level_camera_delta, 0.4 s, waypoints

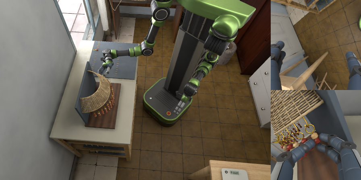R -267 1194 828, -38 10 -92, -81 45 38, 5, tips 0 -10 145, 12 15 148, -12 8 145. L 351 1318 602, -32 85 -42, 51 53 68, 126, tips 0 75 145, 12 -74 147, -12 -74 146. Base. Camera 1340, 0 86 51, 100 0 0

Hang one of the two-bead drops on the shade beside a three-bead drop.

R515500538501500500509t500496500i500504499m500505500 L500500500500500500500 B500500500
